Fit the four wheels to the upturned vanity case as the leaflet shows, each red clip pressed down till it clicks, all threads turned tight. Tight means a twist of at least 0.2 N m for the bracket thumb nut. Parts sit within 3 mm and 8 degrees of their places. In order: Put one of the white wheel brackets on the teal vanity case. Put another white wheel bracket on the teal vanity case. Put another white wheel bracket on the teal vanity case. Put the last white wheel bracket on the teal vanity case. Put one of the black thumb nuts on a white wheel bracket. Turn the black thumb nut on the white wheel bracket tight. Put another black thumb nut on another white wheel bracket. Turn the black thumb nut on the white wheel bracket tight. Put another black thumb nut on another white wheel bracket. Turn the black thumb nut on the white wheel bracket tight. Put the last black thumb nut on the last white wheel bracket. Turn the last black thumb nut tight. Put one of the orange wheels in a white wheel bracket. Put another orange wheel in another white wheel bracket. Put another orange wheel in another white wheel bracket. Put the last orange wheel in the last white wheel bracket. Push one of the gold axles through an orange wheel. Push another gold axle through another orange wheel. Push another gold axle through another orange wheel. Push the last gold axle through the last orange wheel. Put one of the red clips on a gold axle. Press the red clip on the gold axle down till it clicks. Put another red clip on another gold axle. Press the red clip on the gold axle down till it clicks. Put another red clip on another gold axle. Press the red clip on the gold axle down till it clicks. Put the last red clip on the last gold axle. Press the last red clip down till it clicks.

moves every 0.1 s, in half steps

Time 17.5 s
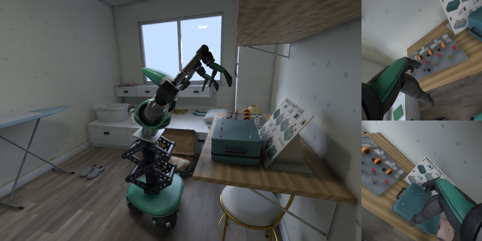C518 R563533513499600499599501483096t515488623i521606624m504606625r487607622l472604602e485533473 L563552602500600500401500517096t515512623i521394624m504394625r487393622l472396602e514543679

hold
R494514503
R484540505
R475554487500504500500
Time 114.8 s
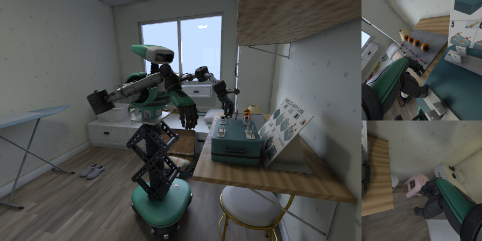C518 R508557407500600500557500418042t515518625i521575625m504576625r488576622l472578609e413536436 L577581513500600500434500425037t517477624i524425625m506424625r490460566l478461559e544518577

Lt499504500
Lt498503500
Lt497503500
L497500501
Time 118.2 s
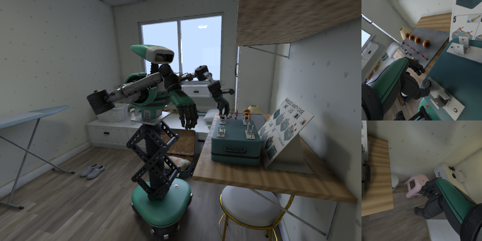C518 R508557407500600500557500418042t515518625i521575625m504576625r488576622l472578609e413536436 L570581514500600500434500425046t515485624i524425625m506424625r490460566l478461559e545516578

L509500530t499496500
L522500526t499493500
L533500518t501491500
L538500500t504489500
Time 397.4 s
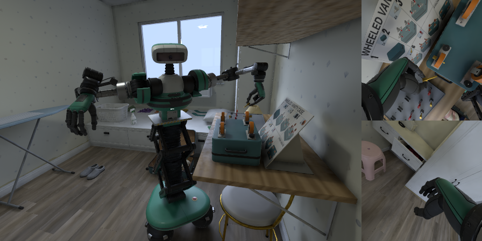C518 R413557401500600500481500402042t515518625i521575625m504576625r488576622l472578609e368537489 L610563510450579536442438553002t516467624i517443626m506455563r490457556l478458551e603521589

L498486428476524510500
L500488429475524512500
L499488427475526512500
L497490426476526510500
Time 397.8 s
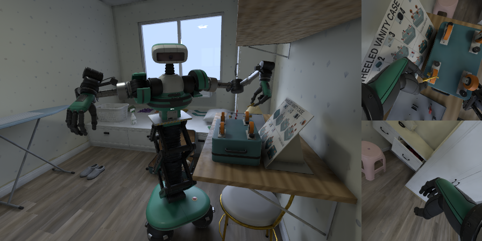C518 R413557401500600500481500402042t515518625i521575625m504576625r488576622l472578609e368537489 L610560492450581530462448576002t516467624i517443626m506455563r490457556l478458551e608543573

L496492427476526510500
L498492428474526511500
L498496428474526511500
L498498428474524511500
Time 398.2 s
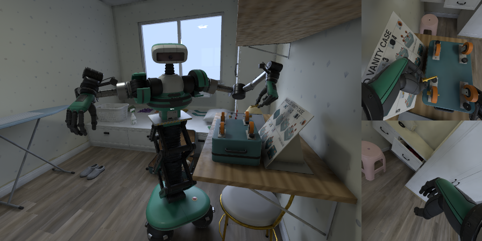C518 R413557401500600500481500402042t515518625i521575625m504576625r488576622l472578609e368537489 L609559475449582525482461590002t516467624i517443626m506455563r490457556l478458551e608550558

L499500427475524512500
L499504427476526510500
L497508426475526509500
L497512426474524511500
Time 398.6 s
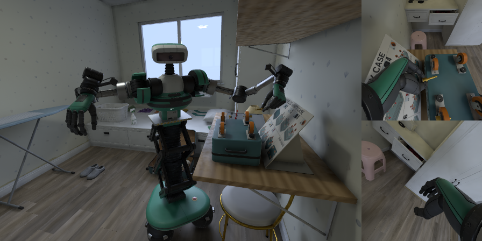C518 R413557401500600500481500402042t515518625i521575625m504576625r488576622l472578609e368537489 L608560459447583520503478597002t516467624i517443626m506455563r490457556l478458551e605553543

L499520427474524511500
L499532427475524509500
L499552431479522509500
L499568440483518507500
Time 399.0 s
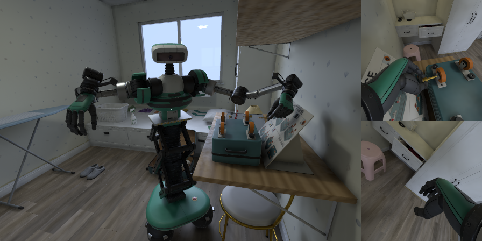C518 R413557401500600500481500402042t515518625i521575625m504576625r488576622l472578609e368537489 L608568443445582516521495598002t516467624i517443626m506455563r490457556l478458551e599552528

L500568462488510505500
L501556482495504502500
L502532496
hold
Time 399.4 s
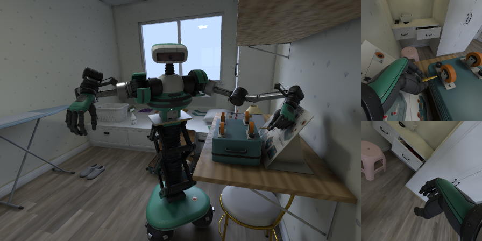C518 R413557401500600500481500402042t515518625i521575625m504576625r488576622l472578609e368537489 L608578439444582515525499597002t516467624i517443626m506455563r490457556l478458551e596553522

hold
hold
hold
Le510490510
L498498499e516482516
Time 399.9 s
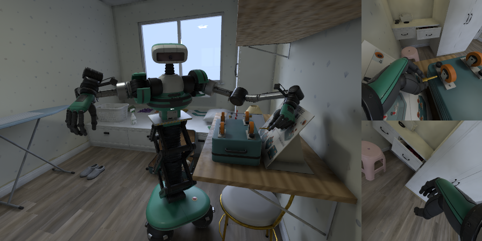C518 R413557401500600500481500402042t515518625i521575625m504576625r488576622l472578609e368537489 L608578439444582515525499597002t516467624i517443626m506455563r490457556l478458551e597552523

Le516478516
Le513478514
Le512476511
L498500499499500502500e510476510
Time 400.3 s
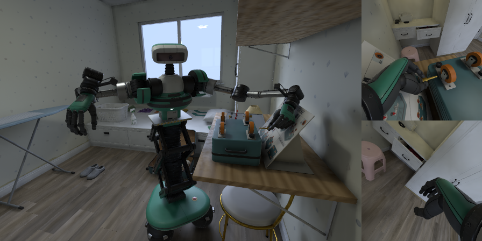C518 R413556401500600500481500402042t515518625i521575625m504576625r488576622l472578609e368537489 L608578439445582515524499597002t516467624i517443626m506455563r490457556l478458551e600547526

L497500501e510476510
Le510476508
Lt503485495i501515495e509474505
L498500499e507474504
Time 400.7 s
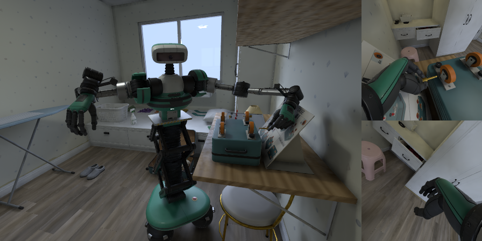C518 R413557401500600500481500402042t515518625i521575625m504576625r488576622l472578609e368537489 L608578439444582515524499597002t516467624i517443626m506455563r490457556l478458551e602542528

Le505478503
L497500501e505476498
Le503474499
L498500499499502502500e497474496
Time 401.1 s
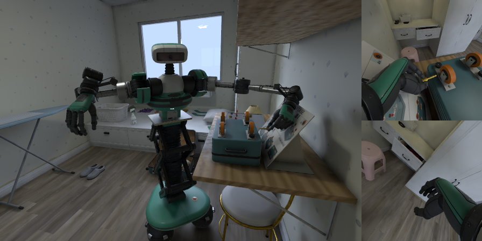C518 R413556401500600500481500402042t515518625i521575625m504576625r488576622l472578609e368536489 L608578439444582515524499597002t517466624i516443626m506455563r490457556l478458551e602537529

Le498476495
L498502499t501486495e499476497
Le497476501
Le496474495
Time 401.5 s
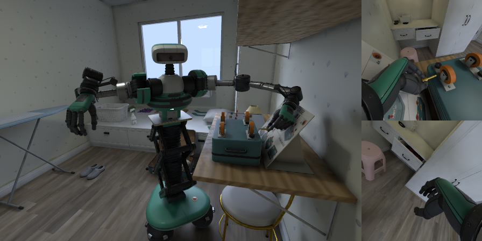C518 R413556401500600500481500402042t515518625i521575625m504576625r488576622l472578609e368537489 L608578439444582515525500597002t517466624i516443626m506455563r490457556l478458551e602531528

hold
hold
Lt500487496i503516494
hold
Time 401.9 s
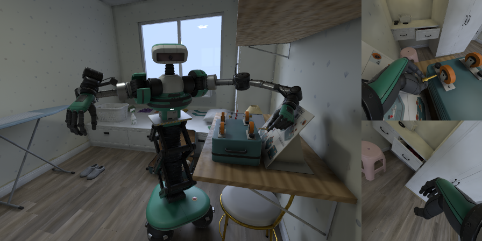C518 R413557401500600500481500402042t515518625i521575625m504576625r488576622l472578609e368537489 L608578439444582515525499597002t517466624i516443626m506455563r490457556l478458551e602529527

hold
hold
hold
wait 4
L496498503
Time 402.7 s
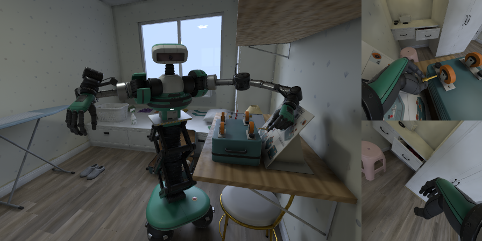C518 R413557401500600500481500402042t515518625i521575625m504576625r488576622l472578609e368537489 L608578439444582515525499597002t517466624i516443626m506455563r490457556l478458551e602530527

L492498502500502500500
L491496504500504500500
L489496503501506498500
L489496503499506497500
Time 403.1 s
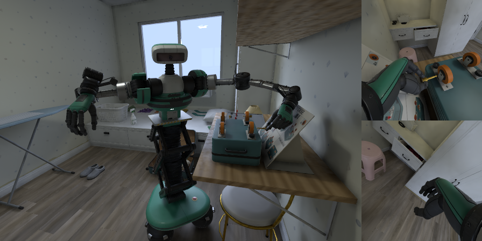C518 R413557401500600500481500402042t515518625i521575625m504576625r488576622l472578609e368537489 L606578440445582516527499596002t517466624i516443626m506455563r490457556l478458551e602529528

L488496505498506499500
L490496506
L489496503
L492498502e505504507
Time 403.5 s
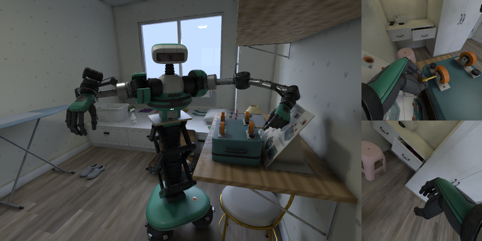C518 R413557401500600500481500402042t515518625i521575625m504576625r488576622l472578609e368537489 L604577441446582517530499596002t517466624i516443626m506455563r490457556l478458551e603528530

L495502502t499486496e503510506
L496504500e502510505
L496502500e502508505
L495500502e502506508
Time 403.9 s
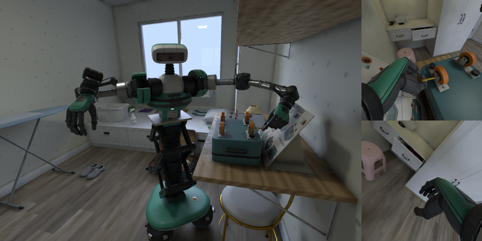C518 R413557401500600500481500402042t515518625i521575625m504576625r488576622l472578609e368537489 L602578441446582517530499596002t514466624i516443626m506455563r490457556l478458551e604530531

L494498503e503506511
L491498504t503487496e503504511
L488498505e504504509
L500498500e496500498
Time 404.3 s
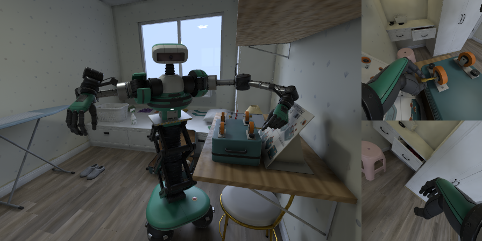C518 R413557401500600500481500402042t515518625i521575625m504576625r488576622l472578609e368537489 L601578441446582517529499596002t513466624i516443626m506455563r490457556l478458551e604531533

Lt505486496
hold
L500500500
hold
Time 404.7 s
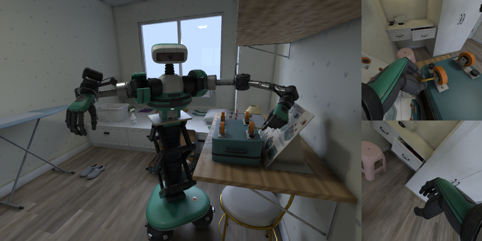C518 R413557401500600500481500402042t515518625i521575625m504576625r488576622l472578609e368537489 L602578441446582517530499595002t514466624i517443626m506455563r490457556l478458551e604531531

hold
L513498498
L523498495e490512476
L527500492e486518472
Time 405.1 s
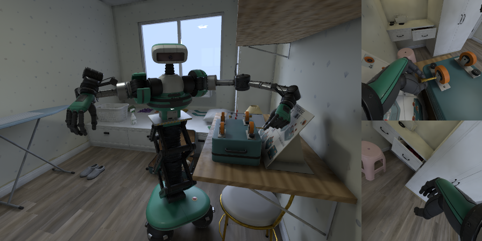C518 R413557401500600500481500402042t515518625i521575625m504576625r488576622l472578609e368537489 L605577441446582517530500596002t515466624i517443626m506455563r490457556l478458551e603532529

L524502493
L515502497
hold
hold
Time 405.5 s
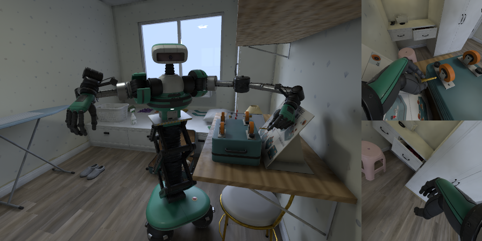C518 R413557401500600500481500402042t515518625i521575625m504576625r488576622l472578609e368537489 L608578440446582517530499596002t515466624i517443626m506455563r490457556l478458551e601534525

hold
L500498500
Lt504486495
hold
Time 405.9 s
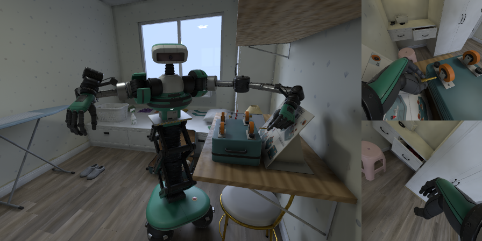C518 R413557401500600500481500402042t515518625i521575625m504576625r488576622l472578609e368537489 L608578440446582517530499595002t515466624i517443626m506455563r490457556l478458551e601534525

hold
hold
hold
L499498502
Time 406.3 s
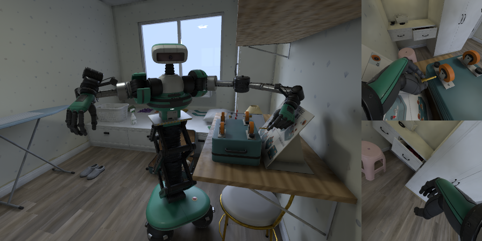C518 R413557401500600500481500402042t515518625i521575625m504576625r488576622l472578609e368537489 L608578440446582517530499595002t516466624i517443626m506455563r490457556l478458551e601534525

hold
hold
hold
L499498502501498498500
